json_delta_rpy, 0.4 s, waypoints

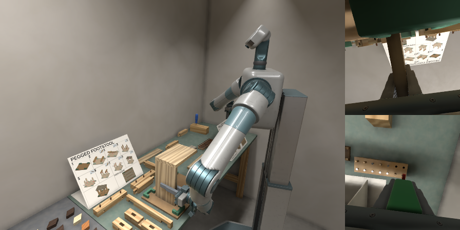R 178 -844 144, 0 0 -100, -35 -94 0, 42. L 496 259 115, 94 -35 1, 35 94 1, 18. Base. Camera 192 1148 823, 27 -91 -31, -96 -28 1

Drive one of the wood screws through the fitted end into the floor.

{"right": {"position": {"x": -0.7, "y": 1.8, "z": -2.7}, "rotation": {"roll": 0.0, "pitch": 0.1, "yaw": 0.0}, "grip": 0.25}, "left": {"position": {"x": 0.1, "y": 0.1, "z": -0.1}, "rotation": {"roll": -0.4, "pitch": 0.5, "yaw": -0.1}, "grip": 0.00}}
